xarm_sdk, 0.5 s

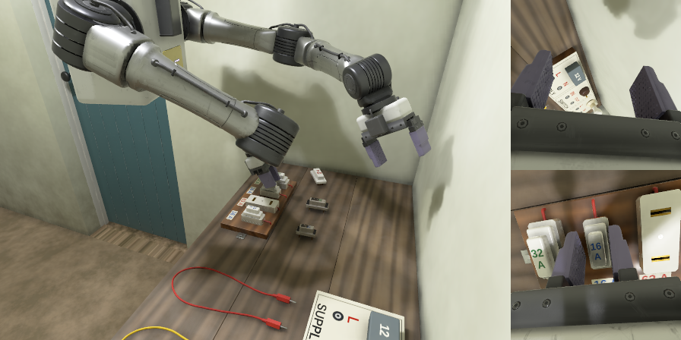R 359 40 71, 46 -12 -88, -25 -97 0, 29. L 641 -188 287, 46 -32 -83, 64 -52 56, 86. Base. Camera 422 -806 570, -12 87 -48, 99 13 -1
right.set_servo_cartesian([358.8, 40.4, 70.6, 179.8, -28.4, -14.6])
right.set_gripper_position(258)
left.set_servo_cartesian([640.8, -187.8, 287.4, 145.7, -2.0, 51.9])
left.set_gripper_position(780)
base.move(0.0, 0.0, 0.0)

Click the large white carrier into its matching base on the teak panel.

right.set_servo_cartesian([358.3, 40.6, 137.4, 179.7, -28.4, -14.6])
